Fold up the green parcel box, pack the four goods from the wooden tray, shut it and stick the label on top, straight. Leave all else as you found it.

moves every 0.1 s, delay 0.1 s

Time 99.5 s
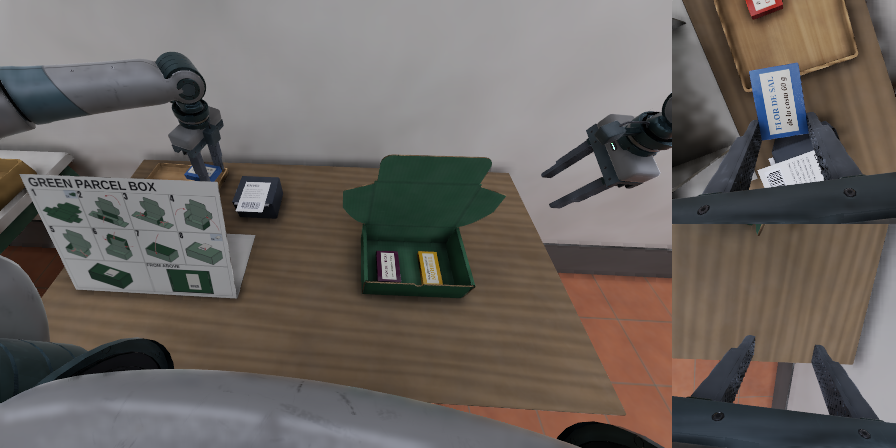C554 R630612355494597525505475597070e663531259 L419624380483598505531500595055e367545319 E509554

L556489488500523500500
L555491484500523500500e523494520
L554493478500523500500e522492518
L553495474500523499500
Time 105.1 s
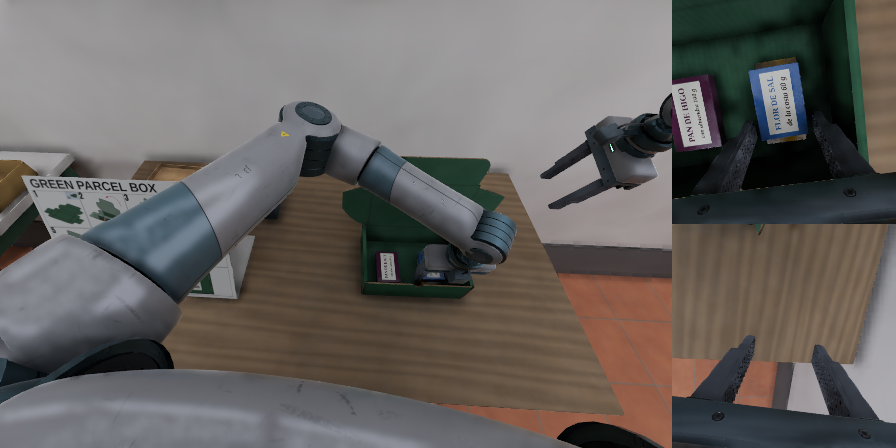C554 R630613355494597525505475597070e663531259 L564654317500599517600500496069e490566340 E509554

L493451508494500500500
L486446514489500500500
L472450519486500500500e457474519
L458460518488500501500e449480519
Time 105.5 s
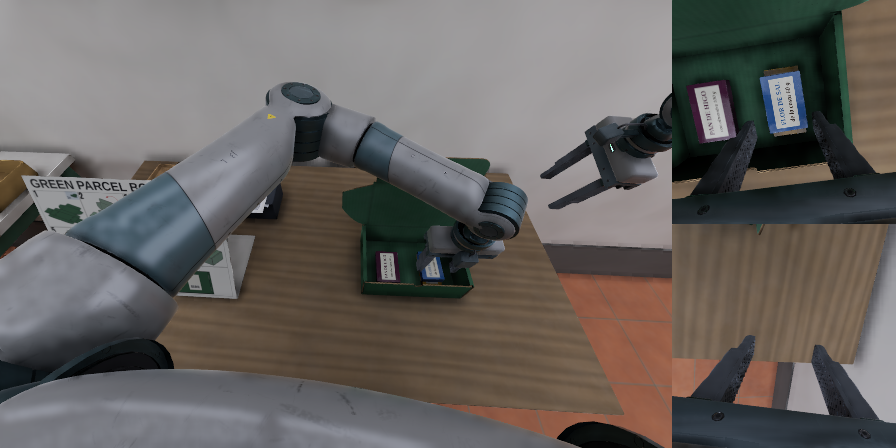C554 R630613355494597525505475597070e663531259 L562640320501599512600500496069e484559344 E509554

L445473513492500501500e441486518
L437483507e439492515
L433490504e437492512
L431493503
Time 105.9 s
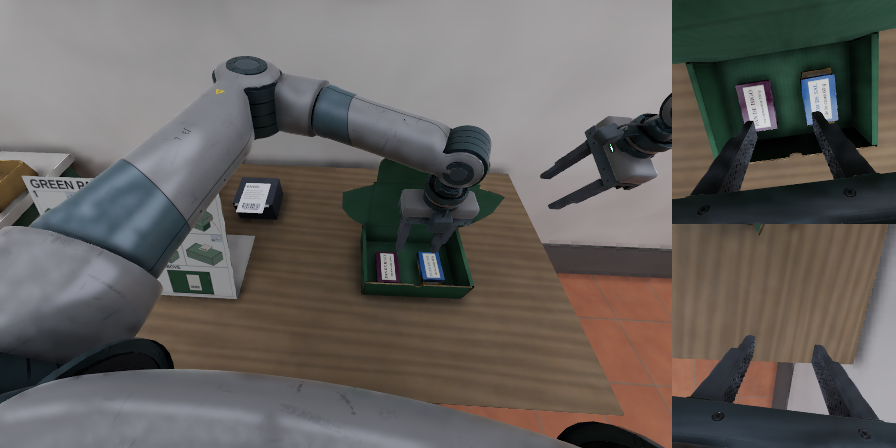C554 R630613354494597525505475597070e663531259 L543628325501600501600500496069e460552351 E509554

L431493503
L431493503
L431493505499499501500
L432493509500497501500
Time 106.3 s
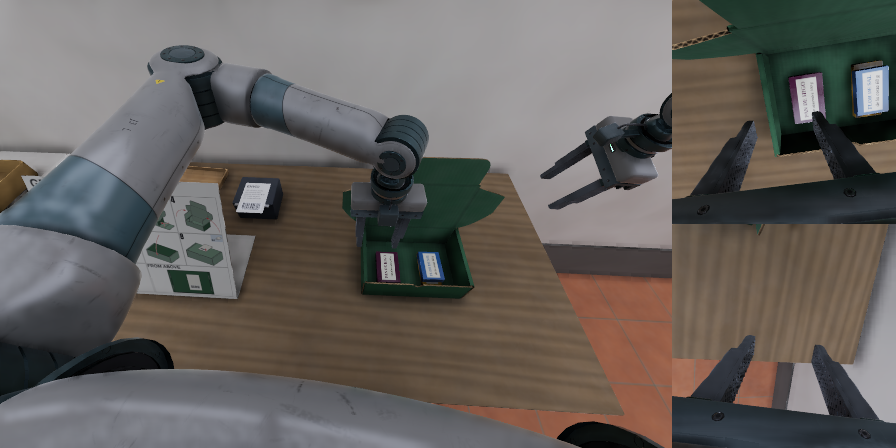C554 R630613354494597525505475597070e663531259 L520625326501600501600499496069e436550352 E509554

L433494515500494501500
L435495522501492501500e430493485
Re500502501 L438496530501488502500e435492482
L442496536501485502500e442492480
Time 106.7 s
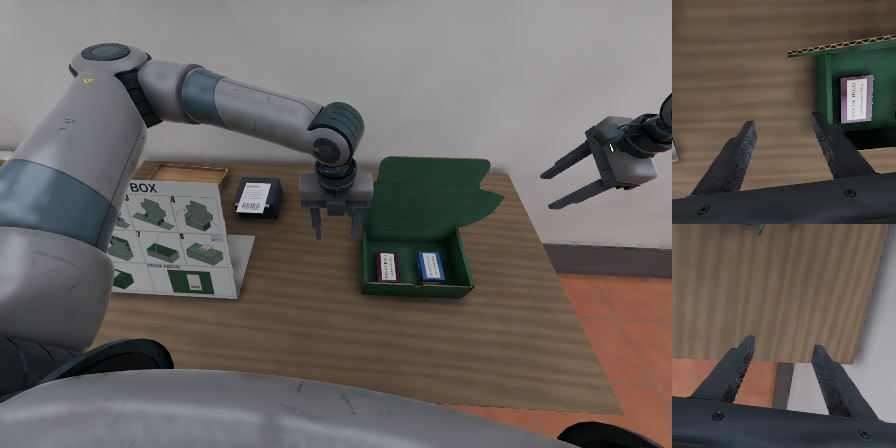C554 R630613354494597525505475597070e663532259 L497624332500600501600500503069e411549347 E509554

L445497540501483502500
L447496543502482502500
L447497544502482502500
L447497544502482502500
